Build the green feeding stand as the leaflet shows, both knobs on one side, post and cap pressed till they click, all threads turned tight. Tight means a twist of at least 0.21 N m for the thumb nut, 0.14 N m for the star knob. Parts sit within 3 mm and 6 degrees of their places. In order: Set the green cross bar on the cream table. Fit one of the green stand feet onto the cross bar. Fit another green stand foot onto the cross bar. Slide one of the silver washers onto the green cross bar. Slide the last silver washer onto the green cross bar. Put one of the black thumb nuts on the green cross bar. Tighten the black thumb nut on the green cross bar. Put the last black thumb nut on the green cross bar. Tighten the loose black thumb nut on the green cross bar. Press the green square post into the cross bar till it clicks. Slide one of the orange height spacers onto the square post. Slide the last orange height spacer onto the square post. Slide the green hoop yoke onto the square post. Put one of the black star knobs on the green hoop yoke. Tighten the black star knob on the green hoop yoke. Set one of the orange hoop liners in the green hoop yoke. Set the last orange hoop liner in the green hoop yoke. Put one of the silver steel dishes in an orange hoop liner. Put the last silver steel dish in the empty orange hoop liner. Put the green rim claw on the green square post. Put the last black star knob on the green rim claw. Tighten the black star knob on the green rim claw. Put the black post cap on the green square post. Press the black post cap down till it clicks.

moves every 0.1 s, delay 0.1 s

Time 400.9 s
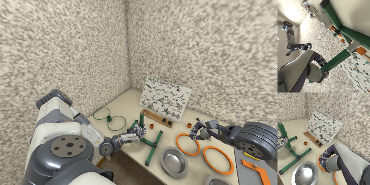C533 R560604314467594507522500598000t516541623i524550625m506549624r490541561l479540555e619574219 L499624344549485586413501549015t515469624i524440625m506439625r490457556l478458551e403568332 E542534

L500507500
L500504500
hold
hold
hold
L500504500t504472490i497516494m500513494r500500501l500500501
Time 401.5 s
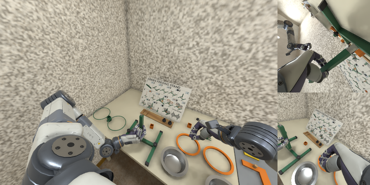C533 R560604314467594507522500598000t516541623i524550625m506549624r490541561l479540555e619574219 L499627344548485586413501549015t515469624i524440625m506439625r490457556l478458551e404569333 E542534

L500508500t506459479i496523490m499520489
L500513500t507456476i496524488m499521488
L500516500t506455475i496526488m497522488r500500499l500500499
L500515500
L500512500
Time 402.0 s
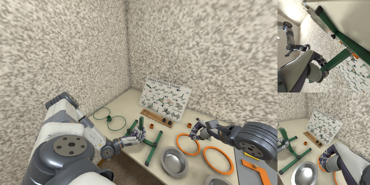C533 R560604314467594507522500598000t516541623i524550625m506549624r490541561l479540555e619574219 L499633344549484586413501549014t514468624i522440625m505440625r490457556l478458551e408574334 E542534

L500511500t508455475
L499513500
L499515500
L499516500t510454474i499524489
hold
